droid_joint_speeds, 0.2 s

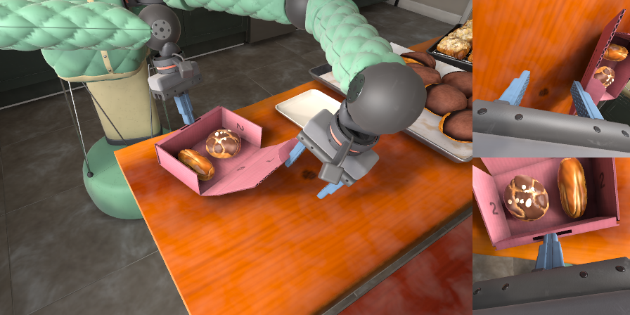R joints 102 2 -97 102 -95 74 -115, 620 307 827, 22 17 -96, 60 -80 0, 0. L joints 93 50 -87 64 107 -108 -35, 883 507 863, -30 -23 -93, -74 -56 38, 69. Torso joints 445. Base. Camera 1241 319 1270, -72 12 -68, 17 98 -1

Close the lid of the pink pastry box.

[-0.01, 0.00, -0.01, 0.00, -0.01, -0.01, 0.00, 1.00, 0.13, 0.16, -0.04, 0.46, 0.19, -0.04, 0.31, 0.27, 0.007, 0.000, 0.000, 0.00]
